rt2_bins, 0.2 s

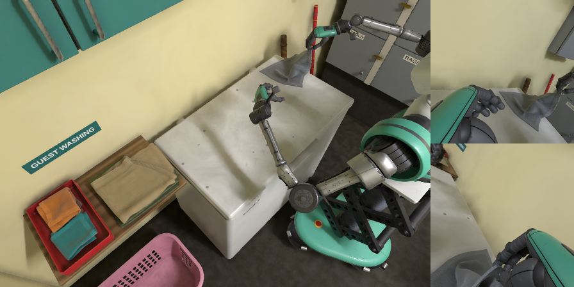R 633 -187 1020, 23 26 -94, 65 68 35, 0, tips 16 46 122, 23 56 126, 4 54 124, -13 50 122, -28 52 109. L 529 181 1043, -10 -86 -50, -99 13 -4, 69, tips 16 -7 126, 21 -90 126, 4 -92 125, -12 -93 122, -28 -95 107. Base. Camera 29 894 1906, 45 -34 -83, -64 -77 -4

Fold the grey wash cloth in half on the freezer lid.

0 127 136 142 125 133 126 255 128 128 128 128 128 128 128 128 128 128 128 128 128 128 128 127 126 128 124 130 128 70 128 128 128 128 129 129 128 128 128 128 128 128 128 132 129 128 128 128
